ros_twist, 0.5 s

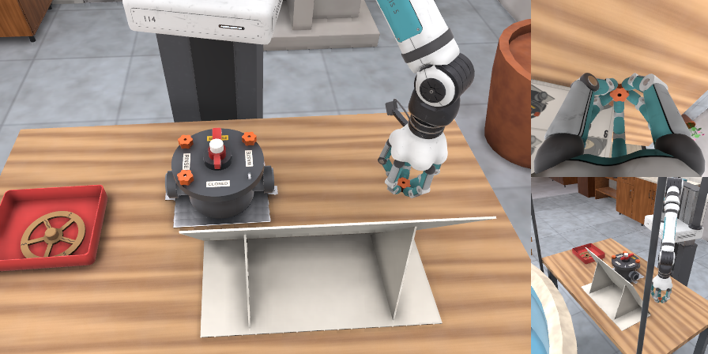R 389 530 75, 0 1 -100, 41 91 1, 21, tips 0 -18 146, 18 -5 146, 11 15 146, -11 14 146, -18 -5 146. Camera 969 345 724, -64 -11 -76, -17 99 1

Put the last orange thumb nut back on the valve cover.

twist: {linear: {x: 0.052, y: -0.226, z: 0.094}, angular: {x: 0.00, y: -0.01, z: 1.63}}
gripper: {position: 0.006}
thumb: {thumb_x: 0.000, thumb_y: 0.000, thumb_z: 0.000}
index: {index_x: -0.002, index_y: -0.002, index_z: -0.002}
middle: {middle_x: 0.000, middle_y: 0.000, middle_z: 0.000}
ring: {ring_x: 0.002, ring_y: 0.001, ring_z: 0.000}
little: {little_x: 0.002, little_y: -0.002, little_z: -0.002}
